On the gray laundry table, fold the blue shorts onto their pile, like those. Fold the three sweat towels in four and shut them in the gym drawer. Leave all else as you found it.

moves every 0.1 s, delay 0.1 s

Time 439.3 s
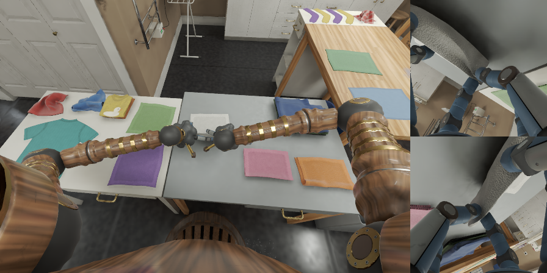C558 R531696368519581555526442577001t500493677i615500677m502513679r385500677e615603329 L480696373519581556474559423001t500506678i616500677m498485680r384500677e368632302 E505558

R499515482 L499514483
R499513482 L498513483
R499513483 L498513483
R499512484e495509498 L499512484e499503494
R499512484 L499511484e499502495
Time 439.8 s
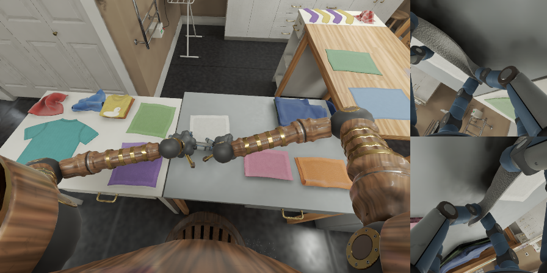C558 R530703360519581555526442577001t500493677i615500677m502513679r385500677e614609327 L479704365519581556474559423001t500506678i616500677m498485680r384500677e367635296 E505558

R499510485 L499510484
R500509485 L500509485
R500508485 L499508485
R499507485 L499507485
R499506485e495506499 L499506485
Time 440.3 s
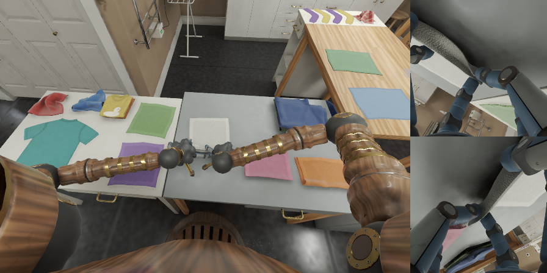C558 R530709352519581555526442577001t500493677i615500677m502513679r385500677e613614326 L479709357519581556475559423001t500506678i616500677m498485680r384500677e366637292 E505558

R499505486 L499505486
R499504487 L499504488
L500502492
R501500497
hold
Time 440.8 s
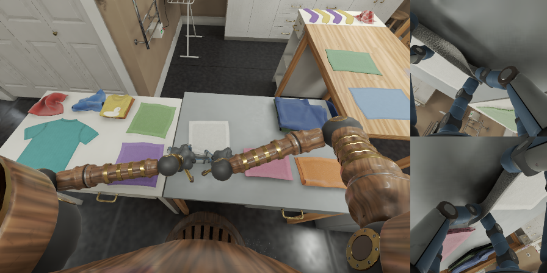C558 R529711347519581555526442577001t500493677i615500677m502513679r385500677e611617325 L478711352519581556475559423001t500506678i616500677m498485680r384500677e365638289 E505558

hold
hold
R500499499501500500500
Rt500525481i503500498m498460468r497500499 Lt500474480i502500499m502543466r497500499
Rt500509491i515500492m498478484r485500493 Lt500491491i514500493m502524483r486500493
Rt500490500i522500488m498502497r481500490 Lt500511499i521500488m502499496r479500488
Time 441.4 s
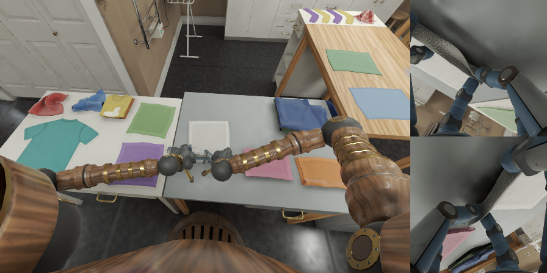C558 R529711347519581556526441577001t500493677i617500676m502513679r383500676e611617325 L478711352519581555474559423001t500507678i617500676m498485680r382500676e365638289 E505558

Rt500483502i520500488m498512501r479500486 Lt500518501i517500490m502490499
Rt500483503i516500488m498514502r484500489 Lt500518503i516500488m502487501r484500489
Ri506500494r488500490 Lt500511502i512500491r488500490
Rt500498500m500504500 Lt500502501m500496501r492500493
Ri503500497
